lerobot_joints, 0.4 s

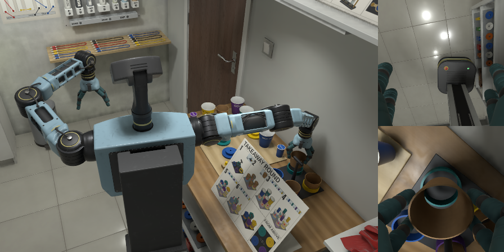R joints 32 98 -80 53 -51 59 -103, 208 -747 98, 0 0 -100, -67 -74 0, 60, tips 19 -38 131, 19 38 131, -19 39 132, -19 -39 131. L joints 104 38 -93 85 -79 97 -43, 524 181 329, 0 0 -100, 0 -100 0, 112, tips 19 66 131, 19 -66 131, -19 -66 131, -19 66 131. Torso joints 762. Base. Camera -847 67 1207, 77 -19 -61, -23 -97 2
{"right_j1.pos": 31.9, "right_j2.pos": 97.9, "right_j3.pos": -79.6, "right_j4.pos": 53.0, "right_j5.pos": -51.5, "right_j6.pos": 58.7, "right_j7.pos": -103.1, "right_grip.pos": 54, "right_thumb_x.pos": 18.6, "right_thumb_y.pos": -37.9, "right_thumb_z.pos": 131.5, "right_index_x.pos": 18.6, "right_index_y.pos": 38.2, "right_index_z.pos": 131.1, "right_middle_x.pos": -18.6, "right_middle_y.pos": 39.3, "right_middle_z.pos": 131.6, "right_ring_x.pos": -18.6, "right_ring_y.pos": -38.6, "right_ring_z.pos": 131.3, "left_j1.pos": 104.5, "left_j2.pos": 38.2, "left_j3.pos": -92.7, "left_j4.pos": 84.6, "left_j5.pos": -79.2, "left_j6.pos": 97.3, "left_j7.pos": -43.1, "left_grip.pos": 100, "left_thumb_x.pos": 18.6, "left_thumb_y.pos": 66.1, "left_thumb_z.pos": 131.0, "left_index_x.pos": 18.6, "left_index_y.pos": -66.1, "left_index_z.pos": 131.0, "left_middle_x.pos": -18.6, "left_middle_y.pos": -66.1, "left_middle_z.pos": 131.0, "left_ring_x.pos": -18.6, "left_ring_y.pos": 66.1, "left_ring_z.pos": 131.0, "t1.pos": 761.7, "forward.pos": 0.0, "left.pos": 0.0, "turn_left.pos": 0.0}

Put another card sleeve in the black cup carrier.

{"right_j1.pos": 30.8, "right_j2.pos": 93.0, "right_j3.pos": -81.3, "right_j4.pos": 47.9, "right_j5.pos": -49.0, "right_j6.pos": 56.8, "right_j7.pos": -105.3, "right_grip.pos": 40, "right_thumb_x.pos": 18.6, "right_thumb_y.pos": -35.5, "right_thumb_z.pos": 131.5, "right_index_x.pos": 18.6, "right_index_y.pos": 35.5, "right_index_z.pos": 131.1, "right_middle_x.pos": -18.6, "right_middle_y.pos": 36.9, "right_middle_z.pos": 131.5, "right_ring_x.pos": -18.6, "right_ring_y.pos": -35.1, "right_ring_z.pos": 131.3, "left_j1.pos": 104.5, "left_j2.pos": 38.1, "left_j3.pos": -92.7, "left_j4.pos": 84.5, "left_j5.pos": -79.2, "left_j6.pos": 97.3, "left_j7.pos": -43.1, "left_grip.pos": 100, "left_thumb_x.pos": 18.6, "left_thumb_y.pos": 66.1, "left_thumb_z.pos": 131.0, "left_index_x.pos": 18.6, "left_index_y.pos": -66.1, "left_index_z.pos": 131.0, "left_middle_x.pos": -18.6, "left_middle_y.pos": -66.1, "left_middle_z.pos": 131.0, "left_ring_x.pos": -18.6, "left_ring_y.pos": 66.1, "left_ring_z.pos": 131.0, "t1.pos": 761.7, "forward.pos": 0.0, "left.pos": 0.0, "turn_left.pos": 0.0}
